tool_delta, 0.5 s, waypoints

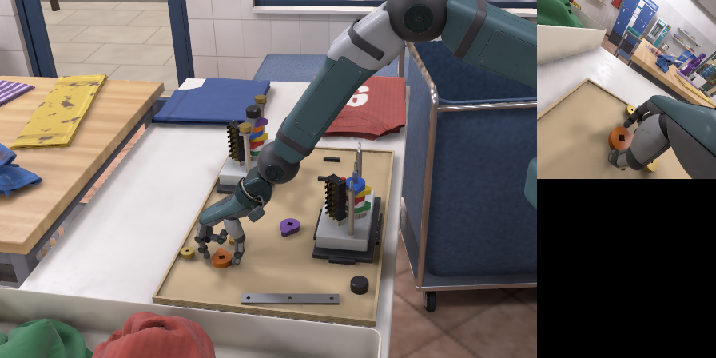R -132 783 1023, -4 99 -11, -93 0 37, 29, tips 15 17 124, 16 79 125, 6 44 72. Base. Camera 805, -3 52 86, 100 5 0

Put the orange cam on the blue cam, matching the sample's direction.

R499500500499507509503t500497500i499500500m500500502 B500500500
